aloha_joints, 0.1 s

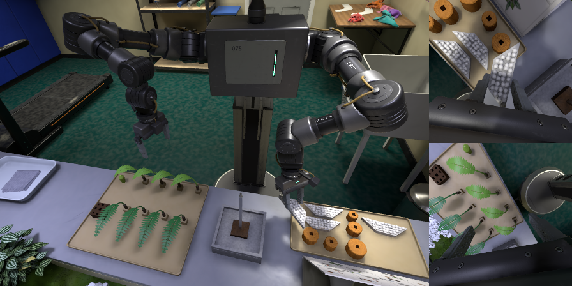R joints 123 50 -128 133 -68 7 -79, 397 -339 271, 0 0 -100, -92 40 -1, 110. L joints 91 13 -122 112 -72 -25 42, 477 175 108, 26 17 -95, 54 -84 0, 44. Torso joints 777. Base. Camera 993 24 845, -73 -17 -66, -17 98 -7
[1.589, 0.233, -2.137, 1.956, -1.251, -0.428, 0.737, 0.40, 2.153, 0.878, -2.239, 2.324, -1.185, 0.124, -1.387, 1.00, 0.777, 0.000, 0.000, 0.000]

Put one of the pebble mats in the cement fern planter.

[1.571, 0.103, -2.105, 1.959, -1.272, -0.441, 0.710, 0.31, 2.153, 0.879, -2.239, 2.325, -1.185, 0.124, -1.385, 1.00, 0.777, 0.000, 0.000, 0.000]
